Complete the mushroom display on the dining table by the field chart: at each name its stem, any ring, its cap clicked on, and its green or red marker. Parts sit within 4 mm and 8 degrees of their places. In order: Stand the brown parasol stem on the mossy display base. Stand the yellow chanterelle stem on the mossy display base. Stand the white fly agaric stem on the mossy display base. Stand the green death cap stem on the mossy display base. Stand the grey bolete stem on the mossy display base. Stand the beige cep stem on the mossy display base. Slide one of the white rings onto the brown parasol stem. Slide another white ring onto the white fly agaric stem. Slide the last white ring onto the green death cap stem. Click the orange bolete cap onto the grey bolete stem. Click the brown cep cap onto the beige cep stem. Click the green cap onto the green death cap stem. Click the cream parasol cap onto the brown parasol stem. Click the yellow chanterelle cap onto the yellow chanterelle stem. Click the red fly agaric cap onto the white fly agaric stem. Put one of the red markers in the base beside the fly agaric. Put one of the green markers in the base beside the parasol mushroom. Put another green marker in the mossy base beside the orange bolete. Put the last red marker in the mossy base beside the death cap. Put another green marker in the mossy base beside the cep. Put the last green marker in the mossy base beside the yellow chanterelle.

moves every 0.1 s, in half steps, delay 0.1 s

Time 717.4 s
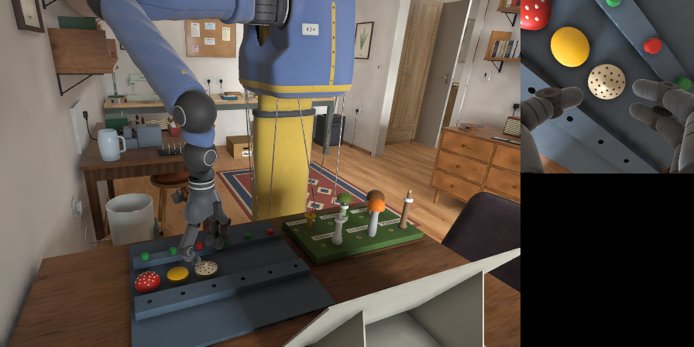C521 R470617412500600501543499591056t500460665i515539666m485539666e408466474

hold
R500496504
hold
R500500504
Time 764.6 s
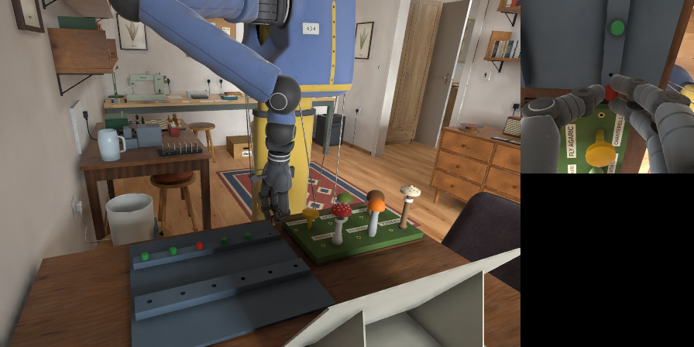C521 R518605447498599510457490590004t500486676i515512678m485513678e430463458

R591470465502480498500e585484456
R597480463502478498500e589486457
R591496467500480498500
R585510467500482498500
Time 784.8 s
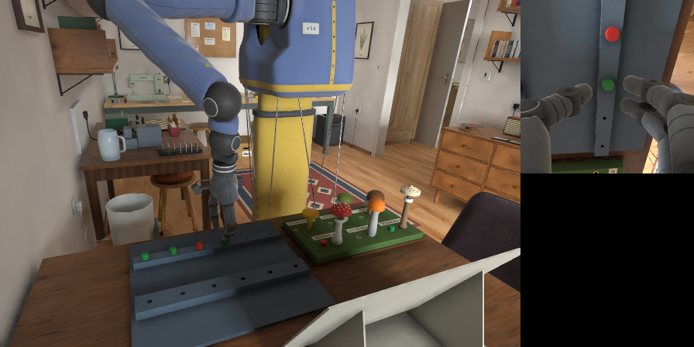C521 R479613436496599510461489591036t500470676i515529678m485529678e408464474

R504502502
hold
hold
R500496502
R500500502t500504500i500495500m500496500
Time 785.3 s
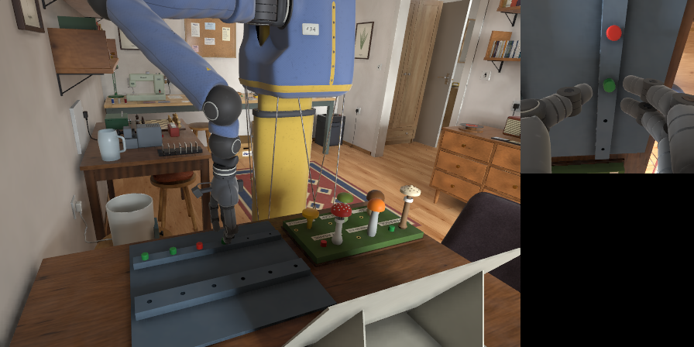C521 R479614435496599510461489591036t500470676i515529678m485529678e408464474

R500508504
R500518504t500504500m500496500
R500522502t500504500i500495500m500496500
R502520502t500504500i500495500m500496500
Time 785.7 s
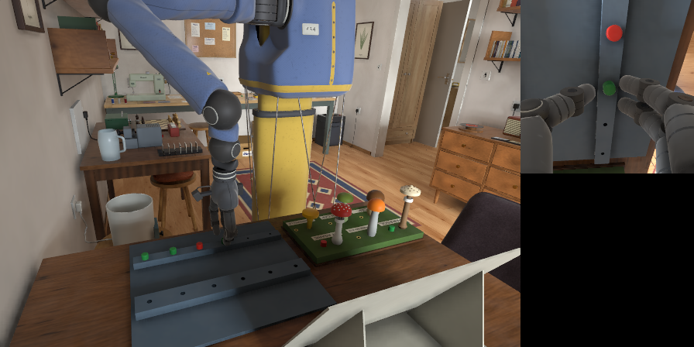C521 R479618436496599510461489591027t500475676i515523678m485524678e409466473

R502514504t500504500m500496500
R502508504t500504500i500495500m500496500
Rt500504500i500495500m500496500
Rt500504500m500496500
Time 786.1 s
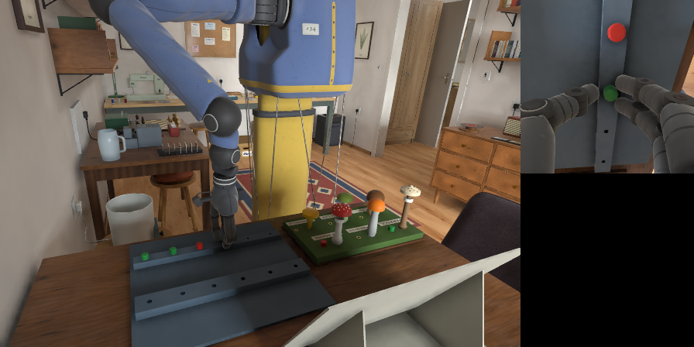C521 R479620436496599510461489591017t500480676i515518678m485519678e410467472

Rt500504500i500495500m500496500
Rt500504500i500495500m500496500
Rt500504500i500495500m500496500
Rt500504500i500495500m500496500
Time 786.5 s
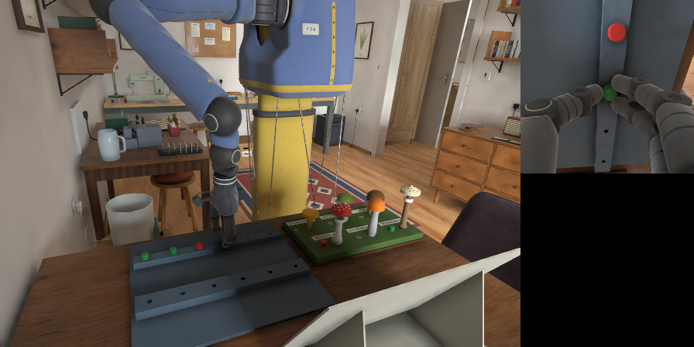C521 R480620436496599510461489591008t500484676i515513678m485515678e410467473

Rt500499500i500495500m500501500
R500496502t500501499i500498499m500499499
Rt500505498i500496498m500497498
Rt500508497i500496497m500495498
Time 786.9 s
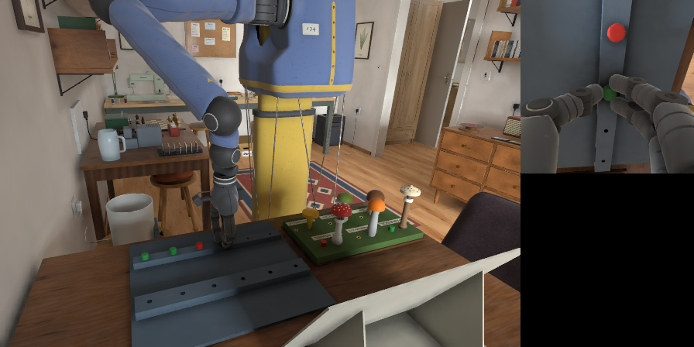C521 R479620436496599510461489591006t500484676i515511678m485515678e410467473

R502496502t500505498i500497498m500496499
R502488502
R502478502i500498500m500495499
R500466502
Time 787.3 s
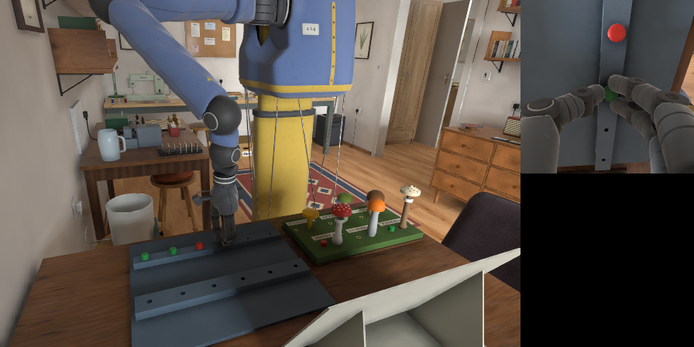C521 R479618435496599510461489591004t500486676i515510677m485515678e409466473

R502456504t500504499
R514446506t500505498m500495498
R536438505500498502500
R560438508t500506498i500497499m500494498e527478475
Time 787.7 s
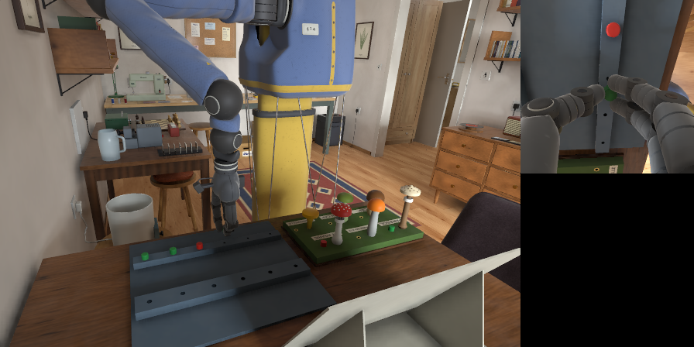C521 R483607436496599509460490591004t500486676i515510678m485514678e407463474

R582444510502496500500t500507498e541480465
R596450511502494500500e557486454
R600456513500494502500i500496499m500493498e563490452
R602460513500496502500e569494452
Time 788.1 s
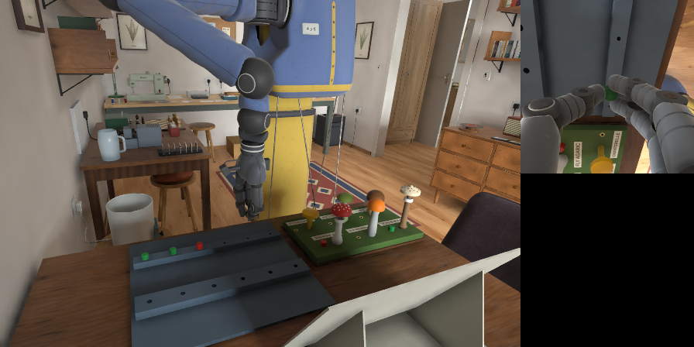C521 R502597438495599509457490590004t500486676i515510678m485514678e418459465

R602464515502496500500e573494452
R604468513500494500500e577494454
R604470515500494500500e581496454
R606466513500494500500e583490458
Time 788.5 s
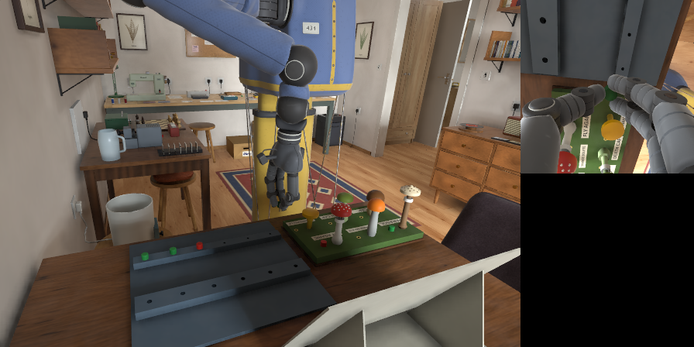C521 R525590440495599509454490588003t500486676i515510678m485514678e435456455

R604470515502494500500e583498460
R606466513500494498500e581494466
R604468515500494500500e587494465
R604470513500494500500e591492469
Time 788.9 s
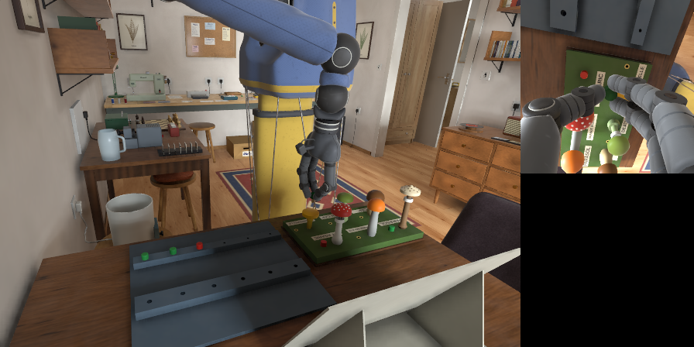C521 R548583443494599509450490586003t500486676i515510678m485514678e454455447

R606476513e601474471
R604484513500496500500e609466475
R602492513500496500500e601480479
R586506511500496500500
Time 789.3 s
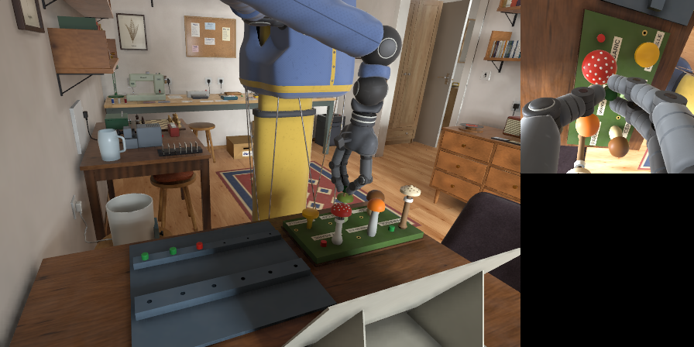C521 R570580445494599509448489584003t500486676i515510678m485514678e478449441

R560526508
R534550507500498498500i500497499m500492497
R514572504
R502588502
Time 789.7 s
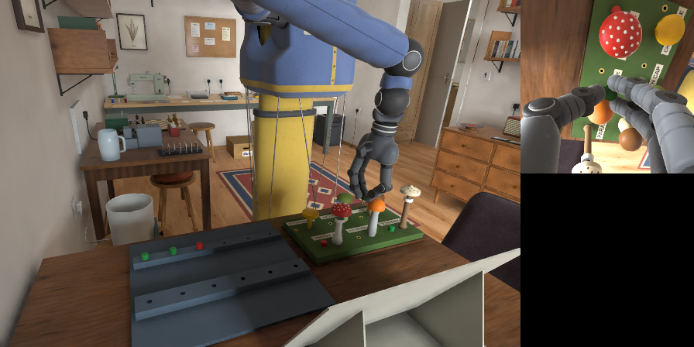C521 R579591446494599510446489583003t500486676i515510678m485514678e488456440

R500596504e516562502
R502588504e512566504
R508568506e510560504
R506548506e506546504
